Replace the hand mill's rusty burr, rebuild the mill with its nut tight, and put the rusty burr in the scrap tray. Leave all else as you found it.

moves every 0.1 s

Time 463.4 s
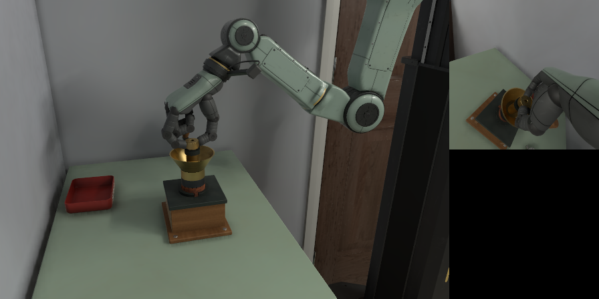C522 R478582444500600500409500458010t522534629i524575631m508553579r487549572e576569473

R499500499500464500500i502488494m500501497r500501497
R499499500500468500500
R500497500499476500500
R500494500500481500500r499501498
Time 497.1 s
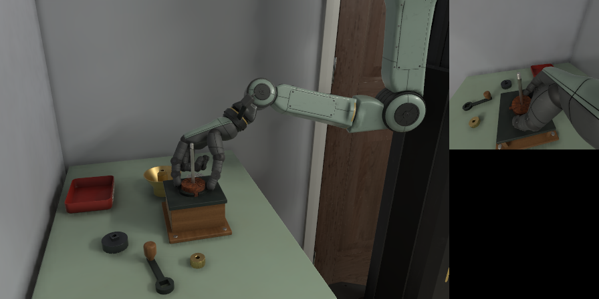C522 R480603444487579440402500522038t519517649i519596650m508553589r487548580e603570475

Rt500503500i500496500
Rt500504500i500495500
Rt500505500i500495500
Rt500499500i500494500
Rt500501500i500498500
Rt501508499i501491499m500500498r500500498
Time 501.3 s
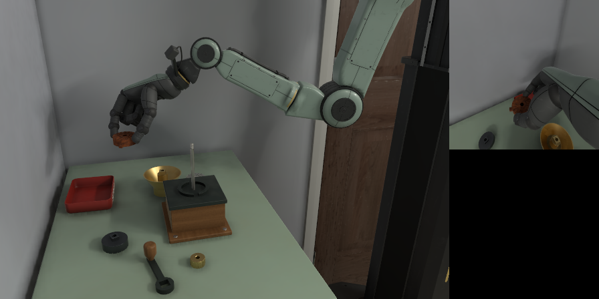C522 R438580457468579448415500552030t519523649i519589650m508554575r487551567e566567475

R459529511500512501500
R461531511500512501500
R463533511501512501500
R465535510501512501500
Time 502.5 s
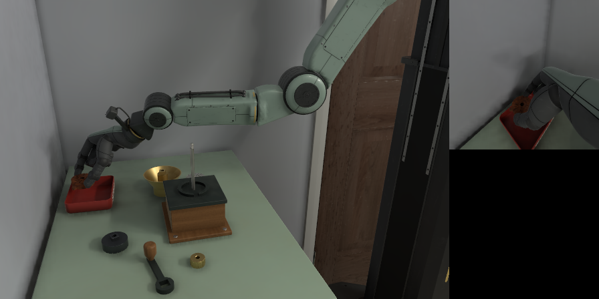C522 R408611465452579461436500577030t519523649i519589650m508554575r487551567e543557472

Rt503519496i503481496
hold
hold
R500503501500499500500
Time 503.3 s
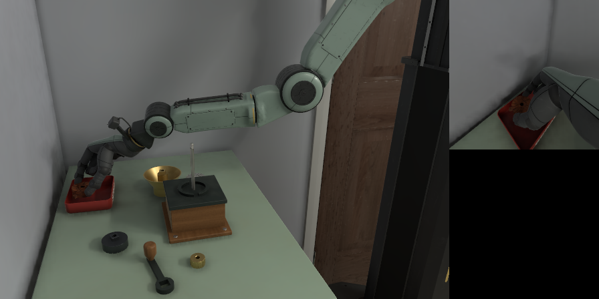C522 R407618465454578458433500574030t520523649i520589650m508554575r487551567e541556473

R500515501500499500500t501514498i502486498
R501509500t500505499i500495499
R501504500t500499500i500501500
hold
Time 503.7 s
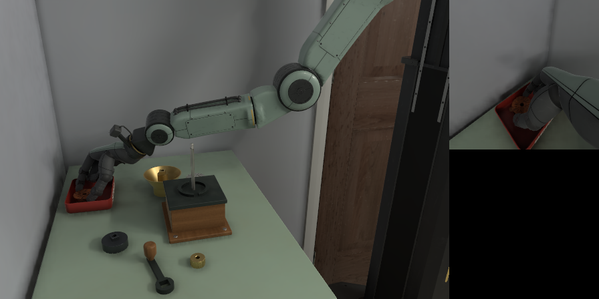C522 R408622465454578458432500574032t519521649i519591650m508554575r487551567e539555473

Rt501499500
Ri500501500
Rt500497500i500503500
Rt500493500i500507500m500499504r500499504
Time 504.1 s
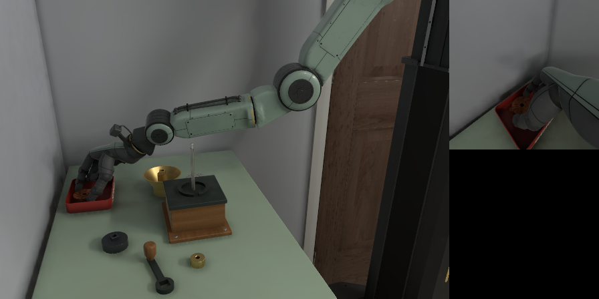C522 R408621465454578458432500574035t520519649i520593650m508554576r487551567e539555473

Rt500491500i500509500m500499507r500498506
Rt500494500i500506500m500500507r500499507
Rm500500507r500499507
R500499500m500500507r500499506
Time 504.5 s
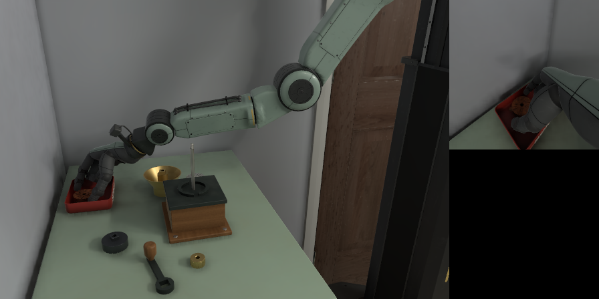C522 R408621465454578458432500574045t520512649i520600650m508553585r487549576e539555473

R503494502r500499505
R507487504500499500500m500500503
R515479509500498500500
R522474513499497501500m500500501
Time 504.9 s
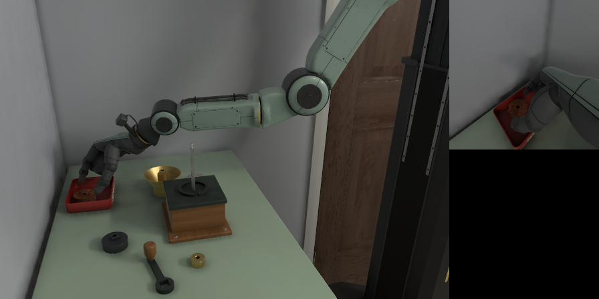C522 R412614468455578457431500573045t520512649i520600650m508553589r487549580e545559474

R530475517499496501500
R536478520499496501500
R540482522499496501500
R543486522499495500500
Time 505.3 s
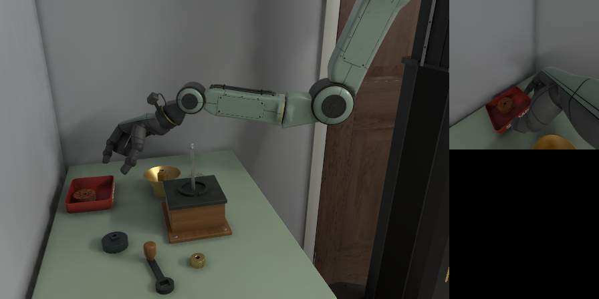C522 R429605477456577454427500568045t520512649i520600650m508553589r487549580e562566477

R544490522499495500500
R544493523499495501500
R545496523498496501500
R546497523498496500500
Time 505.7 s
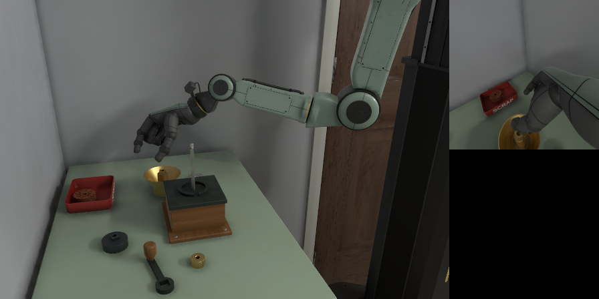C522 R448602486458576449423500564045t520512649i520600650m508553589r487549580e579569478

R546500522499495500500
R545503521499495501500
R545508520499496500500
R545512519499496500500
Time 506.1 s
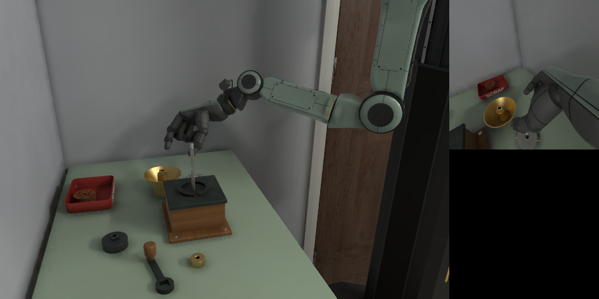C522 R468603495461575446419500558045t520512649i520600650m508553589r487549580e593570475

R539517514499496500500
R530521508499497500500
R519520502500498500500
R508517499500498500500
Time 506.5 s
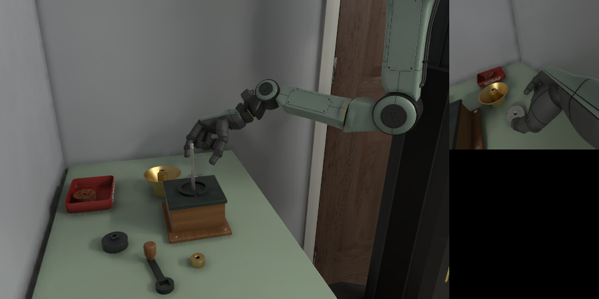C522 R480611498463574444416500555045t520512649i520600650m508553589r487549580e601570470

R502512497
R500509497
R500505498
R500502499
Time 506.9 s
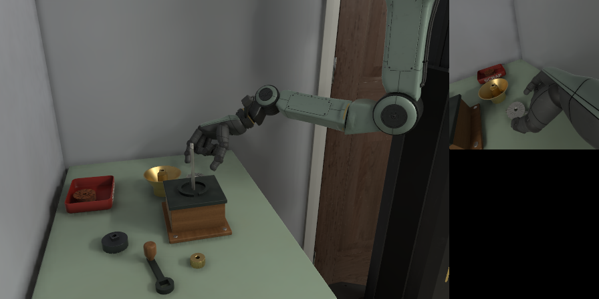C522 R480615497463574443416500554045t520512649i520600650m508553589r487549580e601570470

hold
hold
R498504498500499500500
R497507496
R496511493
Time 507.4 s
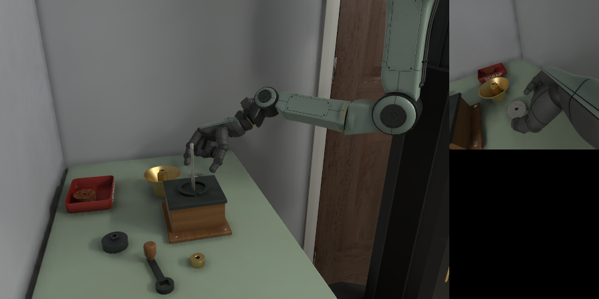C522 R479616496464574443415500553045t520512649i520600650m508553589r487549580e600570470

R495515491
R495515491
R496512493t500502500i500499500
R497507496t500505500i500495500
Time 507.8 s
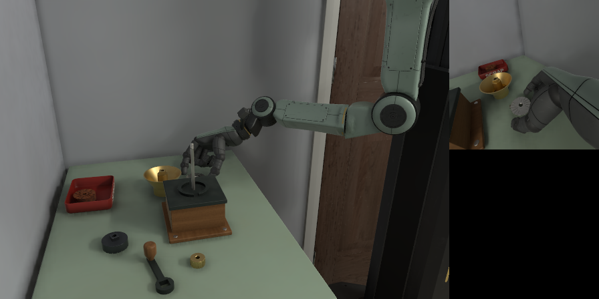C522 R477622492464574443415500553045t520512649i520600650m508553589r487549580e600570471

R498504498t500505500
R499501499t500505500i500495500
Rt500504500i500495500
Rt500504500i500495500
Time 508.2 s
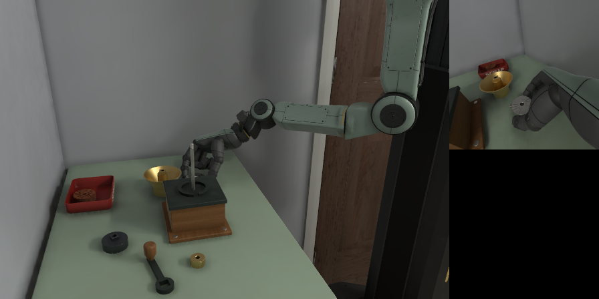C522 R477623492464574443415500553036t520518649i520594650m508553589r487549580e600570471

Rt500504500i500495500
Rt500504500i500495500
Rt500504500i500499500
Rt500505499i501493499m500500499r500500499
Rt501512498i502486497m500500496r500500496
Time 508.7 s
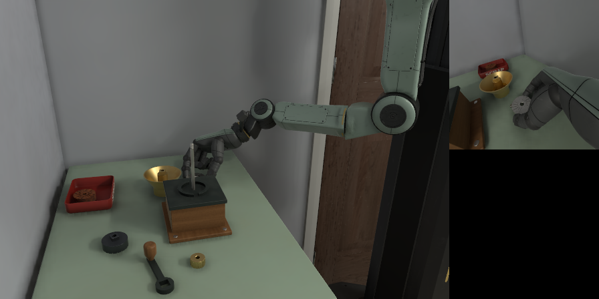C522 R477623492464574443415500553031t520521649i520590650m508553589r487549579e600570471

Rt501518497i502480496
R500500500t501518497m500500496r500500496
Rt501519496i502481496m500500496r500500497
Rm500500496r500500497
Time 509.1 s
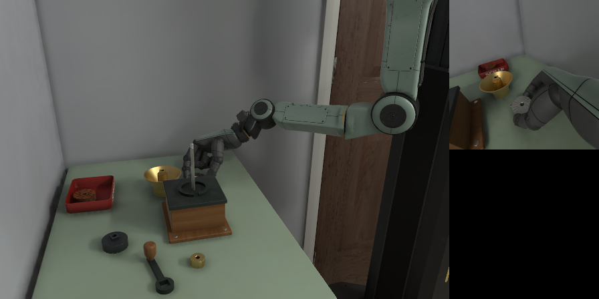C522 R477623492464574443415500553029t520522648i519588650m508553583r487549574e600570471

R500499500m500500496r500500497
R500492499500498500500m500500496r500501497
R500481499500495500500
R499465497500492500500m500500497r500501497
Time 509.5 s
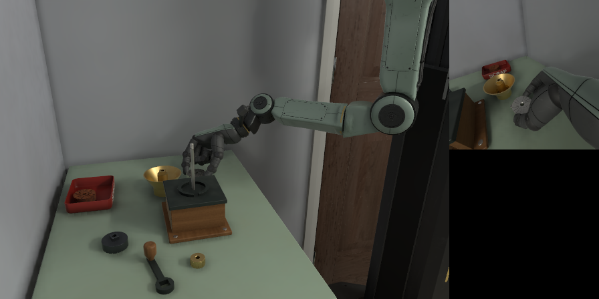C522 R477618491467574441413500549029t519522648i519588650m508553579r487550571e599570471

R499453492500488500500
R499448487500486500500t503519497m500501497r500501497
R499449482499486500500
R499451476499486500500
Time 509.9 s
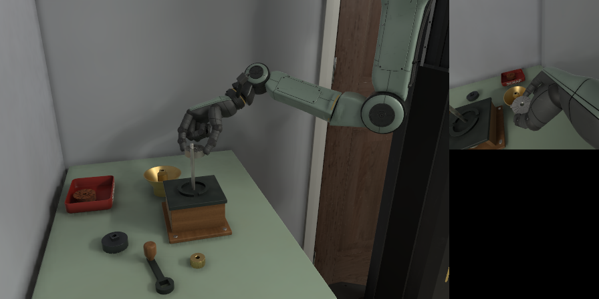C522 R477596484479574436405500531030t519522648i519588650m508554576r487551568e595570474

R500453472499485500500
R500455468499485500500
R500458464499485500500
R500463459500486500500
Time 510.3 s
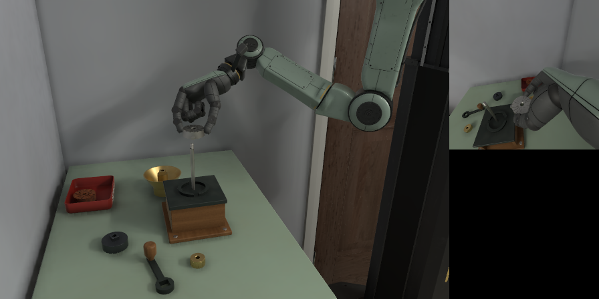C522 R478578469493574433401500510030t519522648i519588650m508554575r487551567e587570477

R500468456499486500500
R501477455499486500500
R501487457499487500500
R500497466499490500500
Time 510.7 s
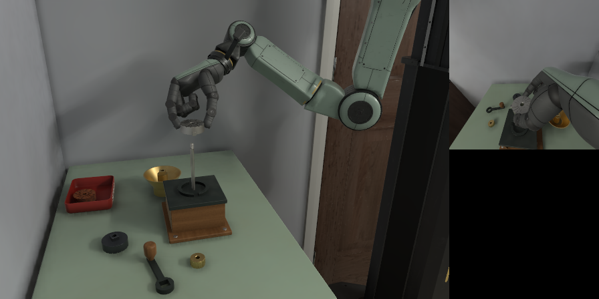C522 R478570450506574433400500491030t519522648i519588650m508554575r487551567e580569478

R500503477499493500500
R500505486499496500500
R500505492499498500500
R501503496
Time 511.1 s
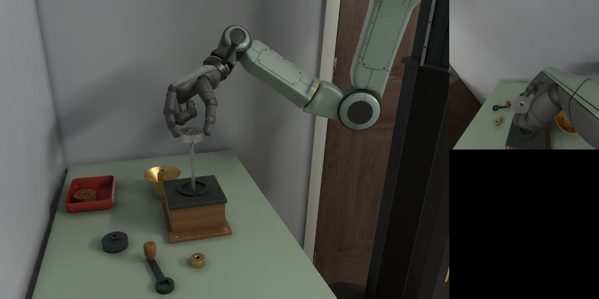C522 R479572445510574433401501485030t519522648i519588650m508554575r487551567e579569478

R501501499
R500500500500500501500
hold
hold
R500500500
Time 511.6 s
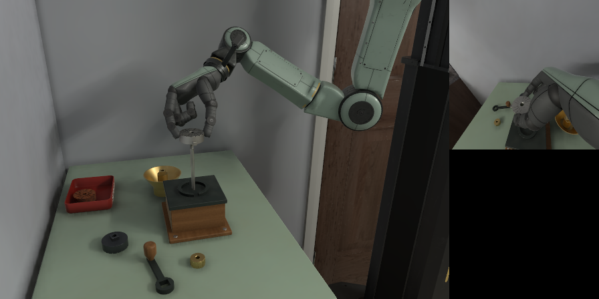C522 R479573445510574433401500485030t519522648i519588650m508554575r487551567e580569477

R500502500499501499500
R501506500499502499500
R501509500
R500515500
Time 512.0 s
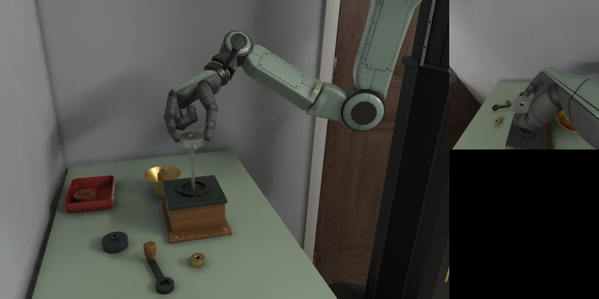C522 R479576444509573432401500487030t519522648i519588650m508554575r487551567e581570477

R500522500
R500528500
R500532500
R501534500
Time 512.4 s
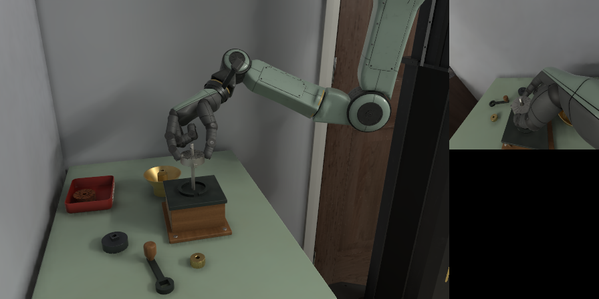C522 R479588444509573432401501487030t519522648i519588650m508554575r487551567e585570476

R501533500
R500527500
R500520500
R501513500
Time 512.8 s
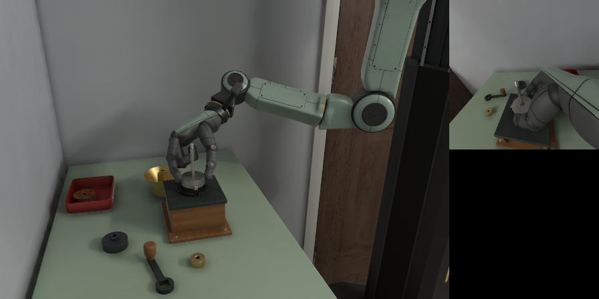C522 R479600444509573432401500487030t519522648i519588650m508554575r487551567e587570476

R501508501
R500504500
R500503500
hold
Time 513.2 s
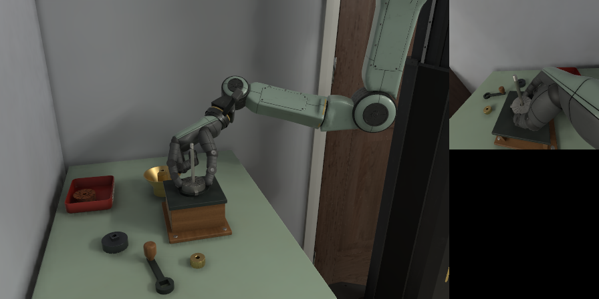C522 R479603444509573432401500487030t519522648i519588650m508554575r487551567e587570476

hold
hold
Rt502510499i501491499
R500502500499500499500t500501500i500500501
Rt500499500i500501500
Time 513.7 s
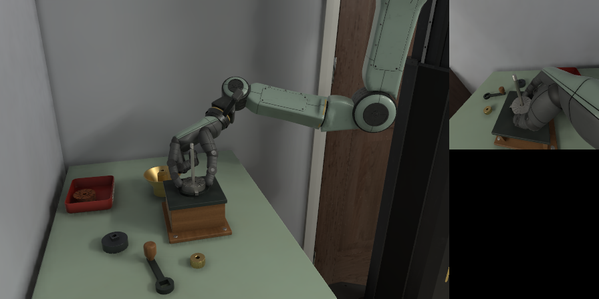C522 R479603445509572431401500487032t519521649i520589650m508554575r487551567e588570476

hold
Rt500499500i499501500
Ri499502500
Rt500496500i499506500m500500501r500500501
Rt500492500i499512500m500499506r500498506
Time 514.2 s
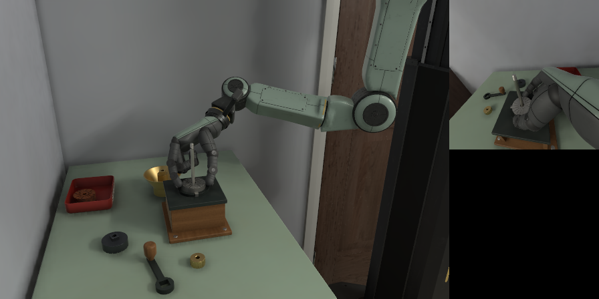C522 R479603445509572431401500487035t519519649i520591650m508554576r487551568e587570476

Rt501493500i500512500m500498509r500499506
Ri501506500m500498509r500499507
Ri500501500m500500507r500499507
R499496503i500498500m500501505
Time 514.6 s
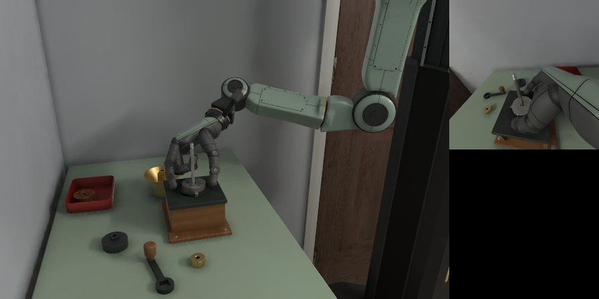C522 R479603444509572432401500487046t520512649i520601650m508552586r487549576e587570476

R497491507
R490485512500499500500t500501500r500500501
R479479515499497500500m500500501
R467481510499497499500
